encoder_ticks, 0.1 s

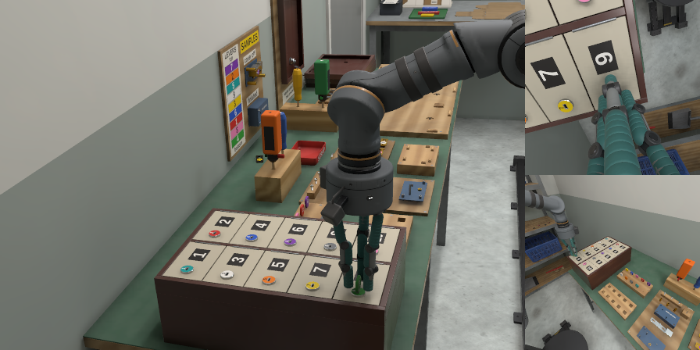R joints -102 93 48 68 -21 75 50, 485 224 159, 0 1 -100, -88 -47 0, 21. Torso joints 791. Base. Camera 315 1107 755, 31 -85 -41, -95 -32 -6
889,3109,2599,2825,1814,2897,2612,21,791,0,0,2048

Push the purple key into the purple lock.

889,3109,2599,2824,1814,2897,2612,21,791,0,0,2048
